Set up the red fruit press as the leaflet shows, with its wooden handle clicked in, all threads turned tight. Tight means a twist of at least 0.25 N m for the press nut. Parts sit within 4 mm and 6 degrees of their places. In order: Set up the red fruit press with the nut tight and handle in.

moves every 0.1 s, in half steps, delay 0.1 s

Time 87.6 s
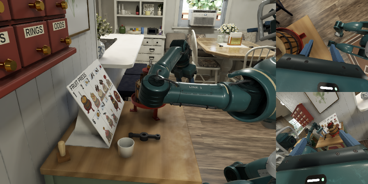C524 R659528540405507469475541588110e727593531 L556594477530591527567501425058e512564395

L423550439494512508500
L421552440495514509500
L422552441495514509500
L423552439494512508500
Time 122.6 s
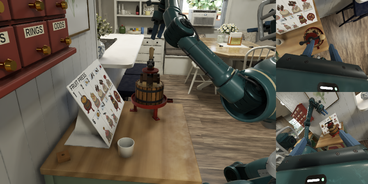C524 R659528540405507469475541588110e727593531 L522541513477595519559498581050e535525437

hold
hold
hold
hold
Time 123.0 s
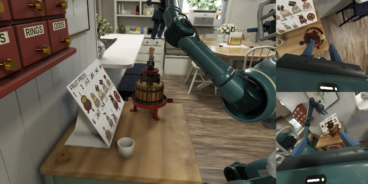C524 R659528540405507469475541588110e727593531 L522541513477595519559498581050e535524437

hold
hold
hold
hold
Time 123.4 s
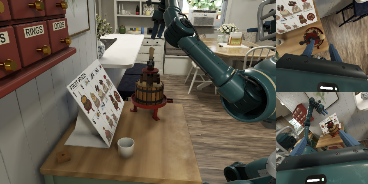C524 R659528540405507469475541588110e727593531 L522541513477595519559498581050e535524437

done
